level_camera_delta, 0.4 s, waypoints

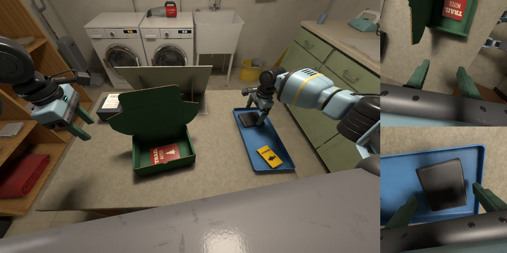R 322 520 494, -1 100 -1, -18 0 98, 108. L -305 329 255, 14 99 1, 26 -2 -97, 54. Base. Head -10 52. Camera 576, 0 78 62, 100 0 0

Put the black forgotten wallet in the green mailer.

R499541499500501500500 L500500500 B500500500 E501500
